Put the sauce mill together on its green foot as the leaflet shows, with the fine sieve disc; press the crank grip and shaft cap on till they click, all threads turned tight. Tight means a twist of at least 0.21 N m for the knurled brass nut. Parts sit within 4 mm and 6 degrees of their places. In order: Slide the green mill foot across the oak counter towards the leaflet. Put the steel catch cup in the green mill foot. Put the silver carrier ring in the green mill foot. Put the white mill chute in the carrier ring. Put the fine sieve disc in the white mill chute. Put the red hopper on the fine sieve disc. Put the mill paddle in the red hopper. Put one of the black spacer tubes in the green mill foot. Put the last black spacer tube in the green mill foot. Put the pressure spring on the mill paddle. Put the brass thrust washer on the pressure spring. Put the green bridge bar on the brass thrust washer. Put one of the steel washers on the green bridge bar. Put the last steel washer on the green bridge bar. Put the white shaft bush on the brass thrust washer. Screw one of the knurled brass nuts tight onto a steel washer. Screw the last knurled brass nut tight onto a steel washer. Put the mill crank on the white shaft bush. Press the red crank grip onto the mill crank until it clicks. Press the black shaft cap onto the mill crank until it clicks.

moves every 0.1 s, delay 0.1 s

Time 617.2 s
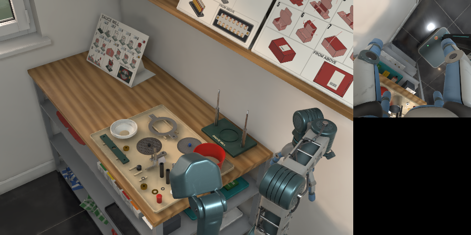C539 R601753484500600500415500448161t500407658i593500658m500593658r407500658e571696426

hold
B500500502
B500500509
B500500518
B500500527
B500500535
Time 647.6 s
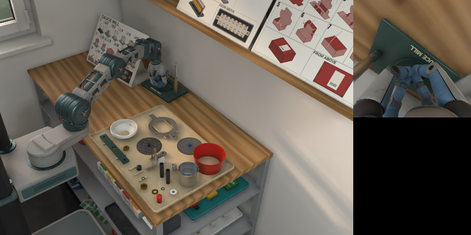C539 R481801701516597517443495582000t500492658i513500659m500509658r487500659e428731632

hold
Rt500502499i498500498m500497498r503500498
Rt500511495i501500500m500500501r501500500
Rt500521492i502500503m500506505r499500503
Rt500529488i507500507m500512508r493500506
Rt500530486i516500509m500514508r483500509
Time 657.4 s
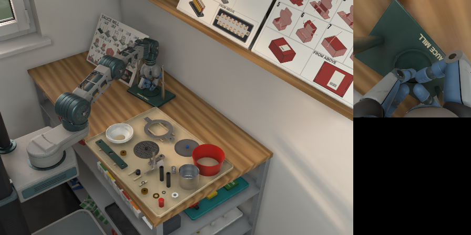C539 R467805695499600502427498568000t500500657i521500624m500517623r479500625e428734634

R503495502501498497500
R506493504502499497500m500506502
R508492508504500496500m500506502
R509492511506500495500m500505502
R507494511505500496500m500501500
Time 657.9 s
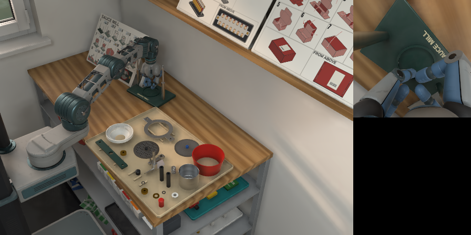C539 R469802697503600505426499567003t500500657i521500624m500522625r479500625e427734634

R505496509504501497500m500498499
R502499507m500497499
R500499502501500499500
hold
hold
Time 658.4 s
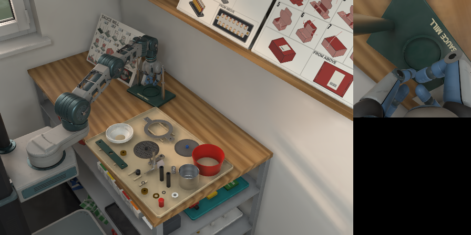C539 R471800701508599511426498567002t500500657i521500624m500521624r479500625e427733634

R499503492497500502500
R499506483494500504500
R494506477494500504500
R487505475495500504500
R480502475496499503500
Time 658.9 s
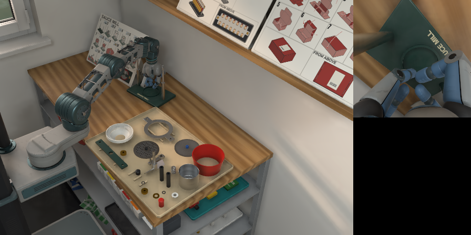C539 R470803695504600505426499567002t500500657i521500624m500521624r479500625e428731632

R478502479496500502500
R478501491
R480500504499500501500
R486500511
R492500513
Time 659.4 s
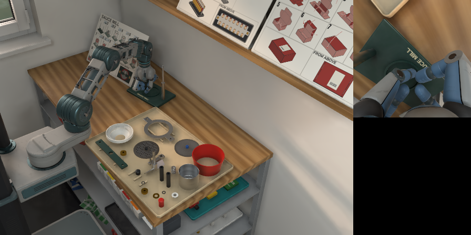C539 R459803688501600500426500567002t500500657i521500624m500521624r479500625e424719628

R499500512
R505500510
R508501508500501500500
R508501507501501500500
R509500508502502499500
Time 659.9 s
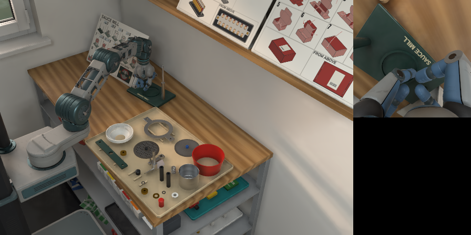C539 R459803694500600500426500567002t500500657i521500624m500521624r479500625e423725632

R511500510
R511500510500504500500
R510500508500505500500
R508500504
R505500501
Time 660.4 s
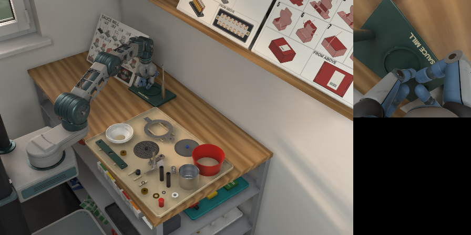C539 R462803698502600502426500567002t500500657i521500624m500521624r479500625e424731635

hold
hold
R502499494499505502500
R501499488498506502500
R505499485498506502500
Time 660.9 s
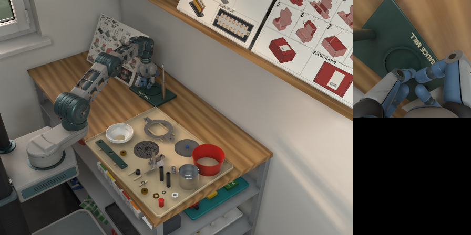C539 R463803698502600502427500568002t500500657i521500624m500521624r479500625e424731635

R509498487498505502500
R513497492500504500500
R516497498503502499500
R516496507505501497500
R517495513506501495500
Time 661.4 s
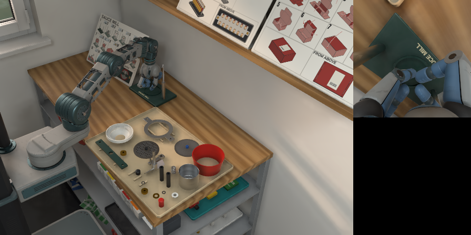C539 R468802693502600502432499573002t500500657i521500624m500521624r479500625e427729632

R516494518507500494500
R515493517508500494500
R511493514507500495500
R505493513505500497500
R501495509503500498500
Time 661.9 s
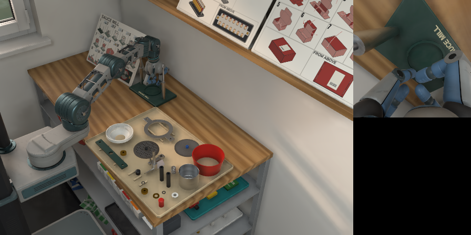C539 R476799701510598514432497574002t500500657i521500624m500521624r479500625e428732633

hold
hold
hold
Rt500499501i500500501m500500501
Rt500486505i507500511m500507511r494500511
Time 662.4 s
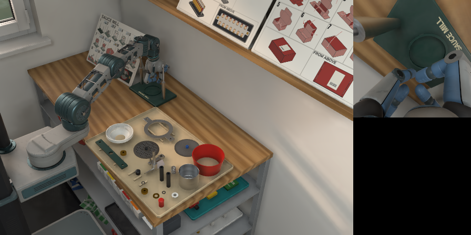C539 R476798703512598517432496573002t500500657i521500624m500521624r479500625e428732633

Rt500460510i528500529m500528529r472500529
Rt500430506i555500534m500555534r445500534
Rt500425496i565500522m500565522r435500522
Rt500448492
hold
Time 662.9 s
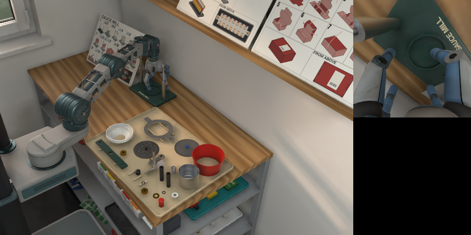C539 R476798703512598517432496573132t500425664i576500660m500576660r424500660e428732633

Rt500488496i510500498m500510498r490500498
Ri504500499m500504499r496500499
R500500499t500496498
R497502496498500501500
R494503493497500503500
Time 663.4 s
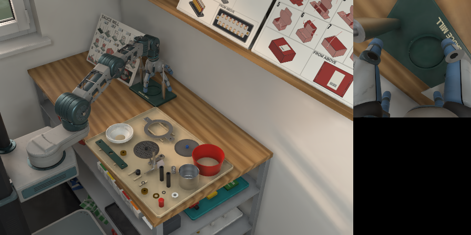C539 R476798703512598516432496573161t500407658i593500657m500593657r407500658e428732633

R492504492496500503500
R493505491495501503500
R491505492495500503500
R491505492495500504500
R491504492496500504500
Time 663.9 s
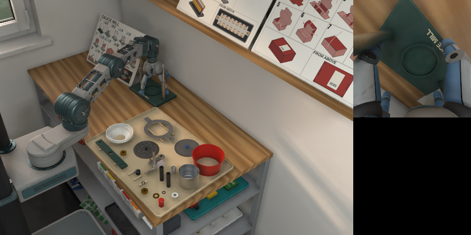C539 R472801699507599509433498574161t500407657i593500657m500593657r407500658e427732633

R489506490495501504500
R486506488495501504500
R486506490496501503500t500497499m500502499
R487505491497501502500m500503499
R487504491497500502500
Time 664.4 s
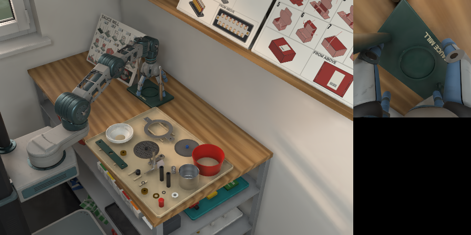C539 R468802695501600502434499575161t500408658i593500657m500591658r407500658e427732633

R490503493m500504499
Rm500504498
Rt500497499m500505498
hold
R495503497
R488503491m500506498
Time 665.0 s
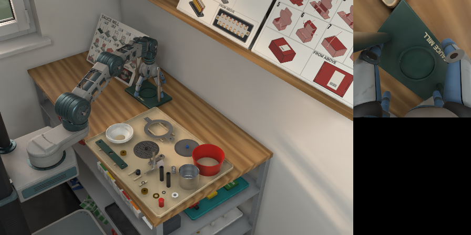C539 R466802693500600500434500575161t500407658i593500657m500592658r407500658e427729633

R480503485499500500500
R475503480m500506497
R475502480
R475502480t500498498
R475502479m500506497
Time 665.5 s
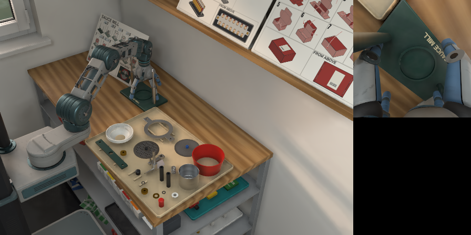C539 R459802687501600500434500575161t500407658i593500657m500592658r407500658e423717627

R475502479499500501500
R475502480m500506497
R475501480t500496499
R474501480499500500500
R474501481t500496499m500507497
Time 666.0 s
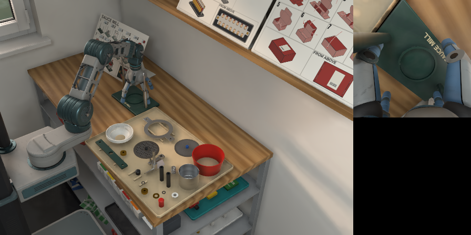C539 R449803678500600500435500576161t500407657i593500657m500593657r407500658e418707620

R474502482
R473502483
R473501483
R474501484
R478501486
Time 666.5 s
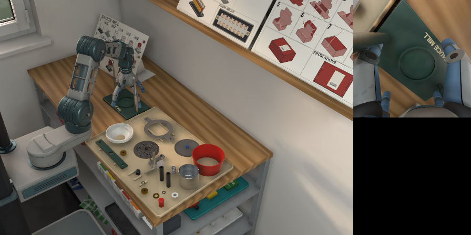C539 R438803670501600500435500576161t500406657i593500657m500593657r407500658e412700614

R488500493
R498499500m500507497
R504498504
R506498505t500499500
R505499503t500502501m500497501
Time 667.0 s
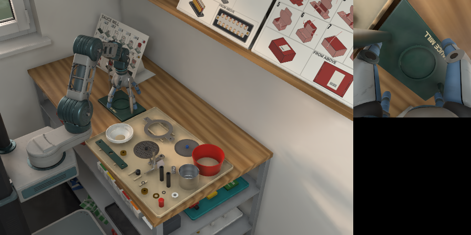C539 R433802668500600499435501576161t500404656i593500657m500598655r407500658e410698612

Rt500503501m500495502
Rm500495502
hold
R500497500t500506500i493500500m500492501r506500500
R500483500t500512500i487500500m500486501r512500500
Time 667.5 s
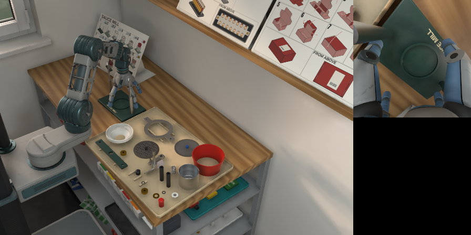C539 R435802669500600499435501576161t500407657i593500657m500595657r407500658e411699613

R500466500t500512500
R500453500t500511500i489500500m500488500r511500500
R500447500500500501500t500511500i488500500m500489500r511500500
R502445499t500511500i488500500m500489500r511500500
R505447495500501500500t500511500i488500500m500489500r511500500
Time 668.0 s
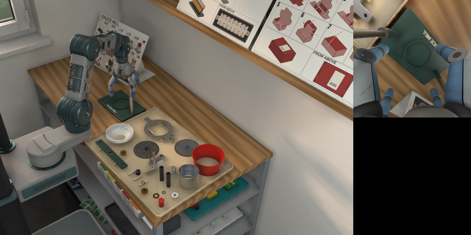C539 R435784669500600500435500576136t500423658i577500658m500578658r422500658e408694607

R514456484500503500500t500511500i489500500m500489500r511500500
R525468472499505500500t500511500i488500500m500489500r511500500
R534484464499507501500t500504500i495500500m500489500r511500500
R537498460500507501500t500505500i495500500m500496500r504500500
R537505459500507500500i497500500m500496500r504500500
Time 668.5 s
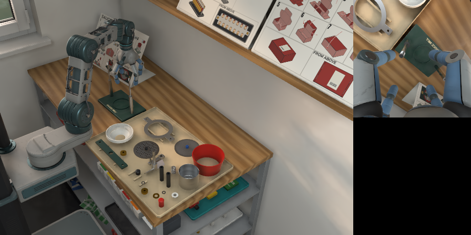C539 R444764659500600500440500580104t500439658i561500658m500562658r438500658e409691596

R537505459500508500500i495500500m500497500r503500500
R537505459499508500500t500509499i486500499m500486499r514500499
R537506459499507500500t500503500i496500500m500496500r504500500
R537506458500508500500t500499500i502500500m500501500r499500500
R535506457500508500500r495500500
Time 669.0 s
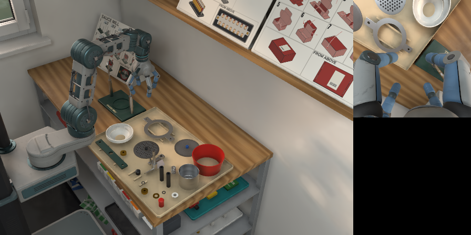C539 R464766637499600500451500587086t500447657i551500657m500552657r448500658e416690585

R534506456500508499500
R532505456500507499500
R531505454500508500500
R529506453500508500500
R528506452499508500500
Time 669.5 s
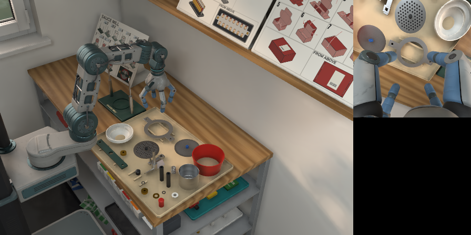C539 R482769614499600501464499593095t500442658i557500658m500557658r443500658e423690575

R526506452499508499500
R525506451500508499500
R523506450500507500500
R521505449500507500500
R520505449500508500500
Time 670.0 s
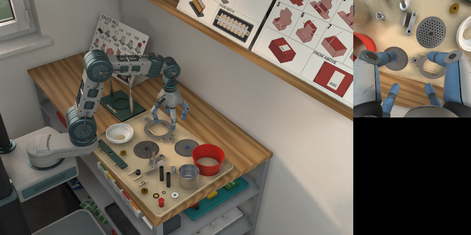C539 R496773587499600500478499598096t500442658i557500658m500557658r443500658e429691565

R518506448499508499500
R518506447499508499500
R517505447500508500500
R517505447500507500500
R517506448500507500500
